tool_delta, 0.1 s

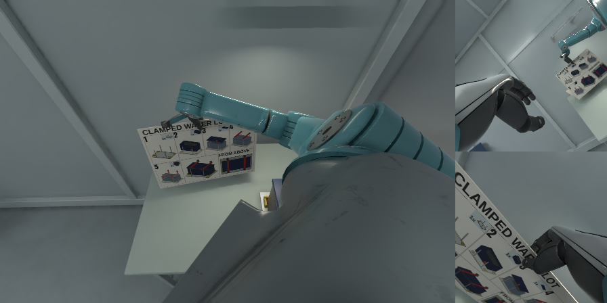R -97 459 526, 14 98 12, -22 -9 97, 0, tips 16 40 124, 21 52 126, 5 53 125. L -389 380 -151, -2 76 64, 9 64 -76, 40, tips 15 -20 124, 22 -74 125, 4 -74 125. Base. Head -54 49. Camera 1519, 0 75 66, 100 0 0

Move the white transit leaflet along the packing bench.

R477508505501499508500t505527487i498479490m500491495 L500500500500500500501t500500500i500500500m500500499 B500500500
